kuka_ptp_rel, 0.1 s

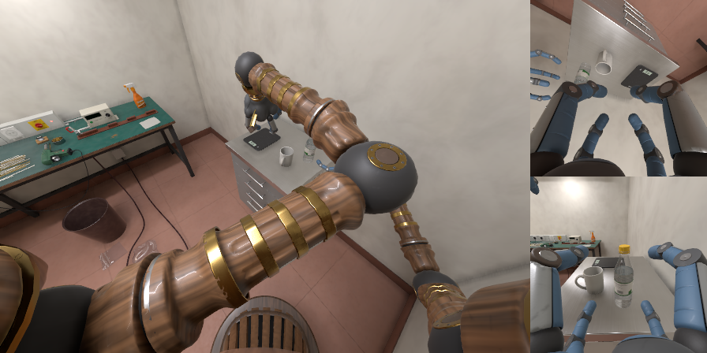R joints 67 38 -70 85 112 -41 60, 849 -294 173, 72 69 -4, 47 -53 -71, 144, tips 0 -82 179, 81 0 179, 0 81 179, -81 0 179. L joints -66 97 84 103 -73 -76 -100, 792 26 358, 50 -15 -86, -40 83 -38, 64, tips 0 42 179, 42 0 179, 0 -41 179, -41 0 179. Torso joints 378. Camera 115 0 770, 66 3 -75, 5 -100 0

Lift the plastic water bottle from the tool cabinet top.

R: PTP_REL {A1 -0.38, A2 -0.04, A3 0.20, A4 -0.37, A5 0.10, A6 0.03, A7 -0.29}
R: GRIP(143.1)
R: SET_thumb({thumb_x 0.0, thumb_y 2.4, thumb_z 0.0})
R: SET_index({index_x -1.2, index_y 0.0, index_z 0.0})
R: SET_middle({middle_x 0.0, middle_y -1.2, middle_z 0.0})
R: SET_ring({ring_x 1.2, ring_y 0.0, ring_z 0.0})
L: PTP_REL {A1 0.13, A2 0.02, A3 0.07, A4 -0.04, A5 0.14, A6 -0.20, A7 -0.56}
L: GRIP(64.0)
